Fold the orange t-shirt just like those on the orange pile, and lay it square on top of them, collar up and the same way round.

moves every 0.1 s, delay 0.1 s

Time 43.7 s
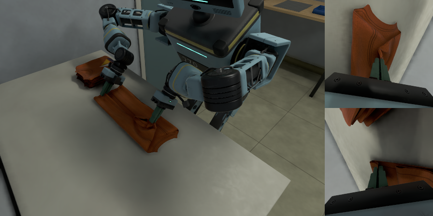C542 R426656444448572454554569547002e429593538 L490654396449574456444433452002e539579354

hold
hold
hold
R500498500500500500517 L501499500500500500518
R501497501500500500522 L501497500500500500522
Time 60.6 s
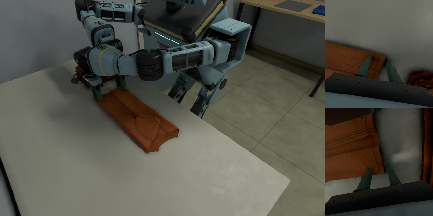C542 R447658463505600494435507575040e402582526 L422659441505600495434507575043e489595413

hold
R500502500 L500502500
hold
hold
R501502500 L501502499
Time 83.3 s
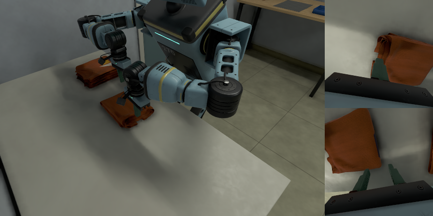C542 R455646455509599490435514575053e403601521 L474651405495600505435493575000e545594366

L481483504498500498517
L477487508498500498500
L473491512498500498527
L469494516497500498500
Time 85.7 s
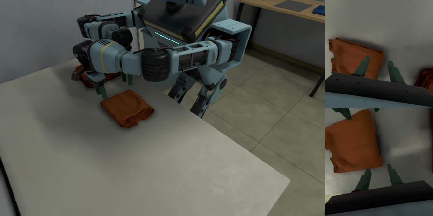C542 R457646456500598479435516575046e403600521 L432647431514599492435515575052e494589404

R502500500496541492500e501504498 L499501500503499496500
R500500500497549487500
R500501500498551487500
R500502500498551487500
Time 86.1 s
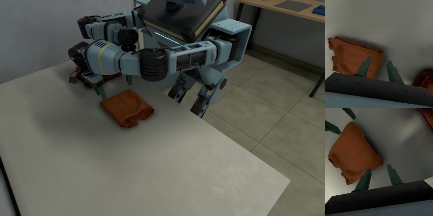C542 R459645456494596474481524595046e403602520 L431647431519598496435516574046e493591406

R500501499497551487500
R500501500497551487500e501510500
R501501500497550487500
R501501499497551487500 L500500500
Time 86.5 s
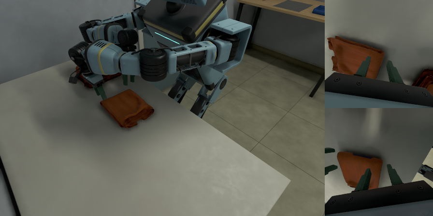C542 R459646456494597475556524579046e404607519 L431647431519598496435516574046e493591406

R500501499497551487500
R500501500497551487500
R501501500497551486500e503511499
R501502500497550487500e501501499
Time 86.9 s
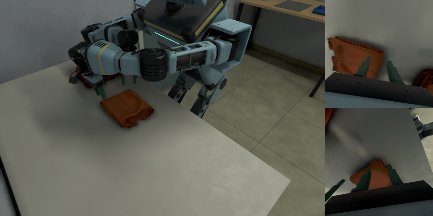C542 R459646456494597475598511517046e405613519 L431647431519598496435516574046e493591406

R500502499498550487500e500497499
R500501499498551487500
R500501499498548488500e500505500 L500501500
R499502498498529492500e499497501 L500502501
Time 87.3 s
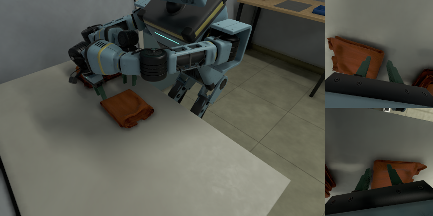C542 R459647456494597475583491445046e406615518 L431647431519598496435516574046e493591406

R497504497500510496500e497493503 L500504501
R496505496e499496502 L501505501
R496505495501500499500 L501506501
R497505496501500499500 L500505501
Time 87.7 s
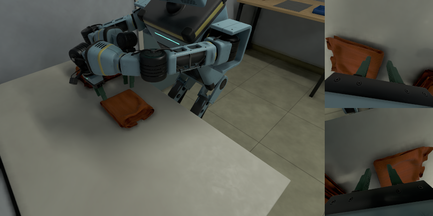C542 R458649454496597475565484425046e405613519 L432649432519598496435516574046e493592406

R497504496501500499500 L500504501
R498502498 L500502500
hold
hold
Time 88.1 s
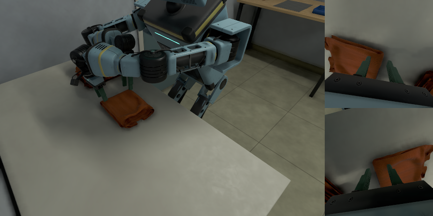C542 R457650453497597477564484425046e406614519 L432650432519598496435516574046e493592406

hold
R500502500 L500503500
R499505500 L500505500
R499508500 L501507501
R499509500 L501509501500500499500
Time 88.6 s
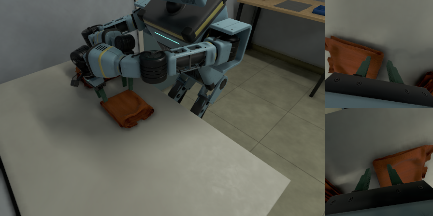C542 R457651453497597477564484425046e406615519 L432652432519598496435516574046e493593406

R499510500 L501511500
R498511501 L501511500
R499511501 L501510500501500500500
R499510500 L501510501
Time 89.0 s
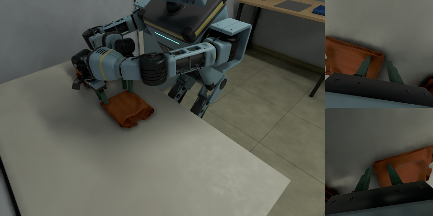C542 R456656453497597477564484425046e406617521 L432656432520598496435516574046e493596406

R499508500 L501508500
R499506500 L500506500500500499500
L500504500
hold
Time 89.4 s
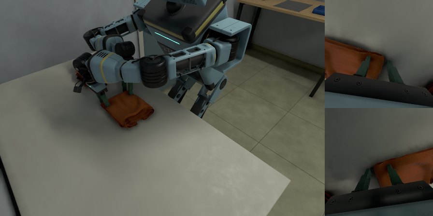C542 R456659453497597477564484425046e406619522 L432659432521598497435516575046e493598406

hold
R500502499 L501502499
R501502499499500499495 L502502499499500499495
R502502498 L502502498
R502502497499500498495 L502502497499500499492
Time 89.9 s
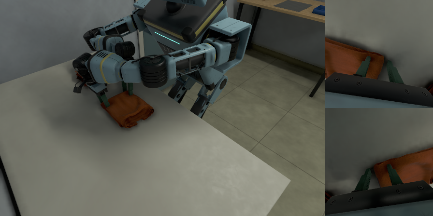C542 R456659453497597476564484425041e406619522 L433659432521598497435517574044e493598407

R503502497498500498500 L503502497499500499500
R502502497498500499494 L503502497498500498494
R503502496498499499500 L503502497
R503502496499500498494 L502502498499500499495
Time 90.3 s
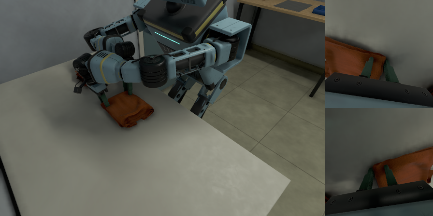C542 R457659452499597474564481426031e406620522 L434659431523597495435519574030e492598407

R503502496499500498500 L502502497499500499500
R502502497498500499494 L502502497499500499494
R502502497498500499500 L502502497499500499500
R502501498499500499495 L502502497499500499494
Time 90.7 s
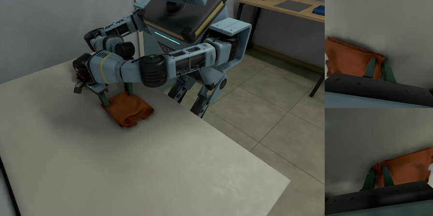C542 R458659451500596472564479426020e407621522 L434659430524597493436521573021e492598407

R502501497499500498500 L502502497499500499500
R502501497 L503503497499501499500
L502503498499501499500
hold
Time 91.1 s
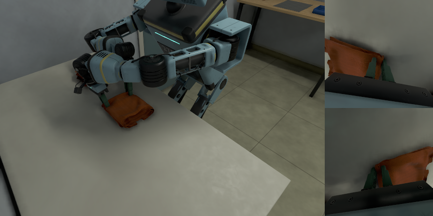C542 R458659450502596471563476426016e407621523 L435659429525596492436523573016e492597407

hold
R500502499500500500494 L501503499500500500494
hold
hold
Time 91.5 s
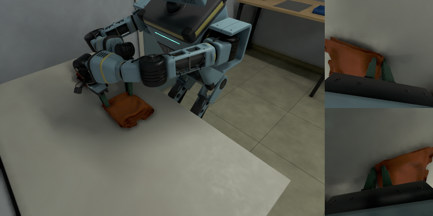C542 R459659450502596471563476426012e407621522 L435659429526596491437524573014e492597407

hold
R500502500500500500495 L500503500500500499494
R500502500500500500495 L501503500500500499494
L501504500500500500500
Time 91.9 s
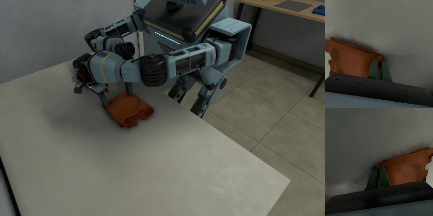C542 R459659450502595470563476427007e407621522 L435659429526596491436524573008e492597407

hold
hold
hold
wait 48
R500500500 L501501499501500500500e502497497
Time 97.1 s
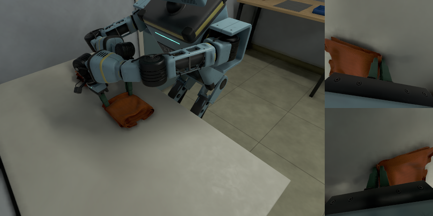C542 R459659450502595470563475427007e407621523 L435659429526596490436524573008e492597407

R500497500502500501500 L501498498
R501495499 L501496498501500501500
R501493498502500501500 L501494498502500502500
R501491498502500501500 L502492498
